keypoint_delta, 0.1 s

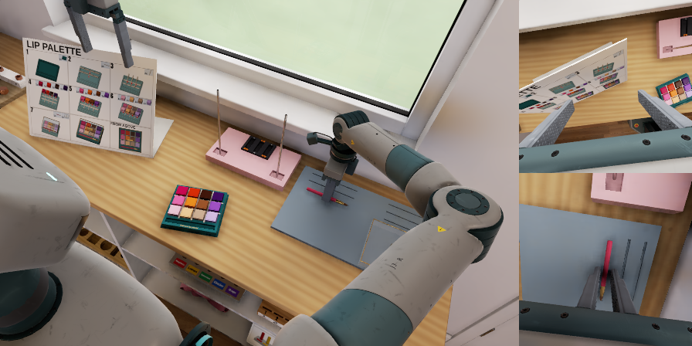R 249 788 611, 0 100 0, 45 0 89, 20. L -369 496 820, 0 100 0, 89 0 -45, 128. Base. Camera 813, 4 76 65, 100 -6 0

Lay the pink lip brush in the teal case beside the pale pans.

R499503500500500501500500501 L500500500500500499500499499 B500500500
